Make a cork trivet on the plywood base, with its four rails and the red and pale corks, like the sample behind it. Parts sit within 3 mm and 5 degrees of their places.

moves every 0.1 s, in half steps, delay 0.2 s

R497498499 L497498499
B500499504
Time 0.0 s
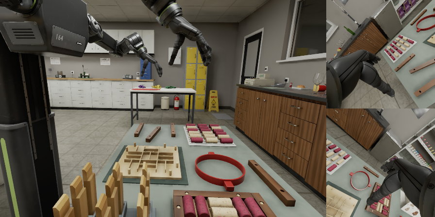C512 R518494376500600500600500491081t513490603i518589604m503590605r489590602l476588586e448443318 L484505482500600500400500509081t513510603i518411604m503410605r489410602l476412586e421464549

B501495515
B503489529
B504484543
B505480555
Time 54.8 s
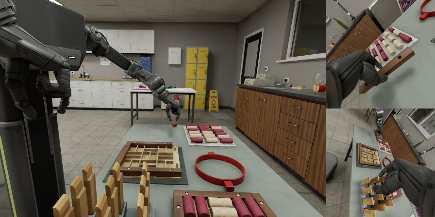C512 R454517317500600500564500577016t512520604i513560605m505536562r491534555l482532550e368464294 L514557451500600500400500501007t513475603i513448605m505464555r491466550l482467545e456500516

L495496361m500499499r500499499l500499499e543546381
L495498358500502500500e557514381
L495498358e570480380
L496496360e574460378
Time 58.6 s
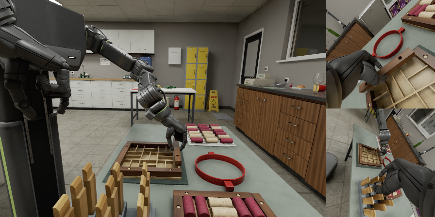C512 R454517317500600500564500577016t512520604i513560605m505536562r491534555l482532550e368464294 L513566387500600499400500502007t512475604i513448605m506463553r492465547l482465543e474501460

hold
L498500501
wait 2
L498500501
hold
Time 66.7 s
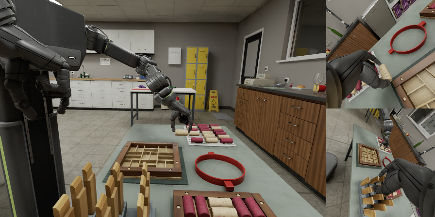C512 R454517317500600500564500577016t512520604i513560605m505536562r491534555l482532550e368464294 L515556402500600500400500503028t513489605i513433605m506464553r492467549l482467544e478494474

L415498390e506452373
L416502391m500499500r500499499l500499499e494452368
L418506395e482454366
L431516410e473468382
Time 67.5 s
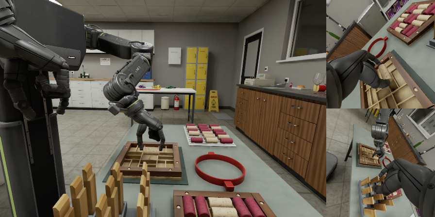C512 R454517317500600500564500577016t512520604i513560605m505536562r491534555l482532550e368464294 L491559369500600500400500503029t513489605i513433605m506462553r492465547l482465543e475484438

hold
Lr500499499
hold
hold
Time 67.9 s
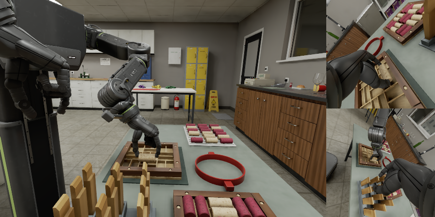C512 R454517317500600500564500577016t512520604i513560605m505536562r491534555l482532550e368464294 L490562367500600500400500503029t513489605i513433605m506462553r492465547l482465543e474485436

L499516503500498500500e492520498
L502532503500496500500t502486498i501515498e484540500
L499542503i501514498e479550500
L499538503t501489499i500511499e481542499
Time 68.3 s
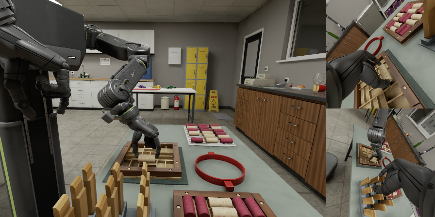C512 R454517317500600500564500577016t512520604i513560605m505536562r491534555l482532550e368464294 L490565367500600500400500502029t513489605i513433605m506462553r492464547l482465543e473487436

Lt499496500i500504500e487528501
L499512503t499500500i500499500
Lt500501500i501499500
Lt500502500i501498500
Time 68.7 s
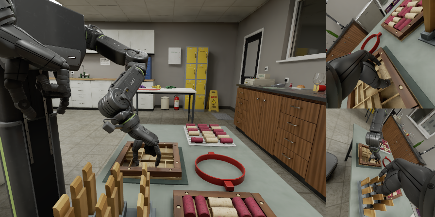C512 R454517317500600500564500577016t512520604i513560605m505536562r491534555l482532550e368464294 L490569367500600500400500501031t513490605i513431605m506462553r492464547l482465543e471493437

Lt500502500i500498500
L499498503t500504500i500497500
Lm500501503r500500501l500501502
L499494503t500502500m500501506r500501505l501502503
L499478503m500502506r500501504l500502504
L502456508m500500505r500501506e518466504
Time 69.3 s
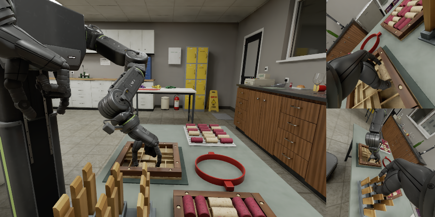C512 R454517317500600500564500577016t512520604i513560605m505536562r491534555l482532550e368464294 L490569367500600500400500501036t513494605i513428605m506463555r492464547l482466544e471493437

L515436526m500500504l500500502e537430516
L531428551r500501504e548412537
L550440580i499500500r500500502l501500501e551422565
L562460601l500500501e545444587
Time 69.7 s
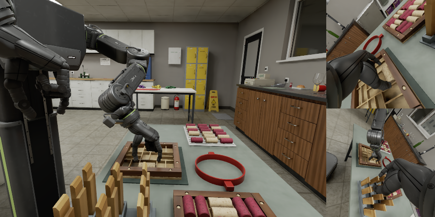C512 R454517317500600500564499577016t512520604i513560605m505536562r491534555l482532550e368464294 L491562369500600500400500502037t513495605i513427605m506463561r492466554l482467548e476484440

L569480615l500500501e536462601
L571492618l500500502e529472603
L571498618e520478601
L571498618e514480598
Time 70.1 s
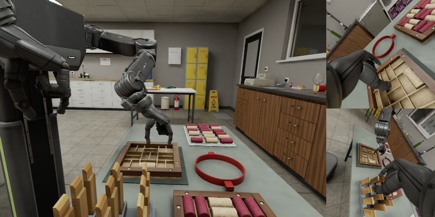C512 R454517317500600500564499577016t512520604i513560605m505536562r491534555l482532550e368464294 L501556385500600500400500501037t513495605i512427605m506463562r492466555l482467549e483476455

L573498617e506488604
L573498617
L573500617
L571498618
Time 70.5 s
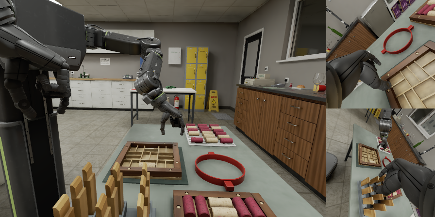C512 R454517317500600500564499577016t512520604i513560605m505536562r491534555l482532550e368464294 L515556406500600500400500501037t513495605i512427605m506463562r492466556l482467550e484474472

L571498618e486486586
L571500618e484484578
L573504617e485488563
L568510613500502500500e484494557
